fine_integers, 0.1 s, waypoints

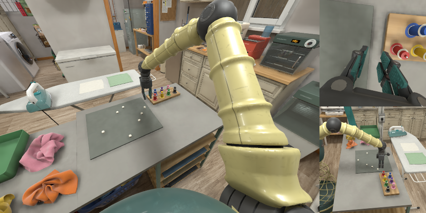R 864 -215 100, 1 0 -100, -5 -100 0, 34. Base. Camera 129 -32 627, 71 -28 -65, -37 -93 0
86384,-21496,9969,31379,-813,138,3371,0,0,0

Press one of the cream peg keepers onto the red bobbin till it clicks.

84927,-19860,8640,31359,-731,95,3371,24,2,-2
